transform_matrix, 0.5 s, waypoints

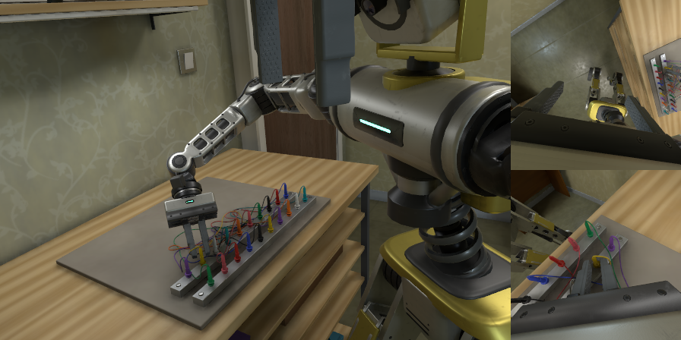R 353 -283 861, 1 75 -67, 100 -1 0, 17. L 295 173 1268, 0 0 -100, 0 -100 0, 110. Base. Camera 411 460 1312, -24 -90 -36, -95 29 -10
right matrix: 0.005 1.000 0.006 0.353 0.667 -0.007 0.745 -0.283 0.745 0.000 -0.667 0.861; gripper: 0.017
left matrix: 1.000 0.003 0.000 0.295 0.003 -1.000 -0.002 0.173 0.000 0.002 -1.000 1.268; gripper: 0.110
base: 0.000 0.000 0.000

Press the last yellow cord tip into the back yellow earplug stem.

right matrix: 0.005 1.000 0.010 0.354 0.670 -0.011 0.742 -0.312 0.742 0.003 -0.670 0.886
base: 0.001 0.000 0.000
